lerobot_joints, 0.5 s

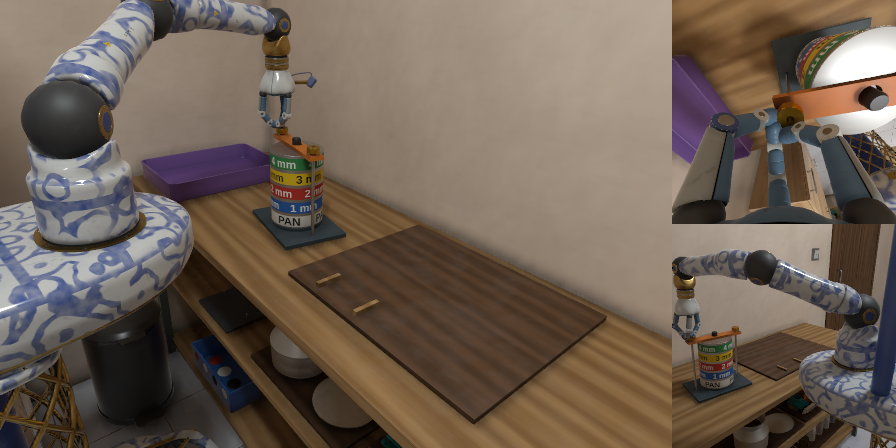R joints -47 64 -62 59 53 82 146, 624 215 245, 1 0 -100, -86 -51 -1, 10, tips 0 -15 144, -10 6 132, -8 -9 137. Torso joints 576. Base. Camera -157 -725 553, 66 61 -43, 69 -72 3
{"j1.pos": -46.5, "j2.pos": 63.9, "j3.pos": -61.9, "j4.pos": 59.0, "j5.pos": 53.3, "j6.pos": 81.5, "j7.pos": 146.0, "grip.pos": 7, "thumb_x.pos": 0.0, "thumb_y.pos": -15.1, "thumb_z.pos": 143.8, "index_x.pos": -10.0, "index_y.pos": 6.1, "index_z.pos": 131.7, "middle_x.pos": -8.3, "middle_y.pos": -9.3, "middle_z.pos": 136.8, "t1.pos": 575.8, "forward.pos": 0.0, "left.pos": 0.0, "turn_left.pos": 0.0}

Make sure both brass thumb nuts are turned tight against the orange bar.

{"j1.pos": -46.4, "j2.pos": 63.8, "j3.pos": -62.3, "j4.pos": 59.5, "j5.pos": 53.2, "j6.pos": 81.4, "j7.pos": 147.7, "grip.pos": 0, "thumb_x.pos": 0.0, "thumb_y.pos": -14.1, "thumb_z.pos": 143.9, "index_x.pos": 8.8, "index_y.pos": 5.5, "index_z.pos": 143.6, "middle_x.pos": -8.6, "middle_y.pos": 4.8, "middle_z.pos": 143.2, "t1.pos": 575.7, "forward.pos": 0.0, "left.pos": -0.1, "turn_left.pos": 0.0}
